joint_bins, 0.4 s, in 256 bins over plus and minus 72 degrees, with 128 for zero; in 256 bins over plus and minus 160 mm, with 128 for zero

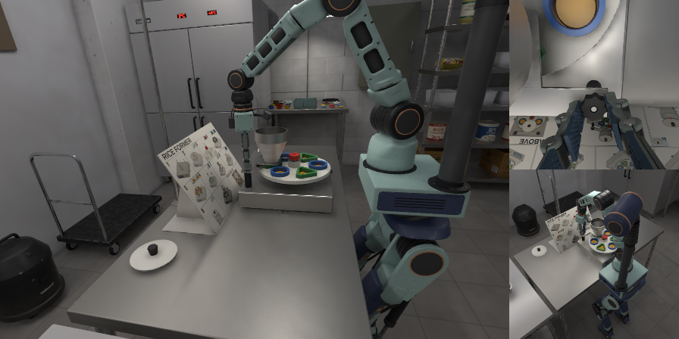R joints -20 25 -28 107 15 52 149, 491 -19 166, 0 0 -100, -28 96 0, 29. Torso joints 397. Base. Camera 257 839 502, 22 -90 -38, -98 -21 -6

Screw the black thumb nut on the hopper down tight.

128 128 128 128 129 127 128 1 128 128 128 128
